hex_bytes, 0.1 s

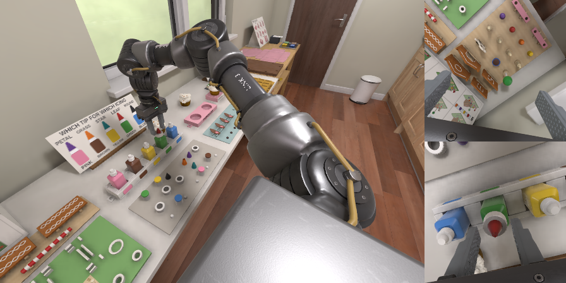R -224 437 566, 0 100 0, -53 0 -85, 41. L -490 221 -112, 0 100 -1, 15 -1 -99, 110. Base. Camera 553, 0 67 75, 100 0 0

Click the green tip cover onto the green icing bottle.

8388657697FF7FF72AB10800800800800800800000800800800
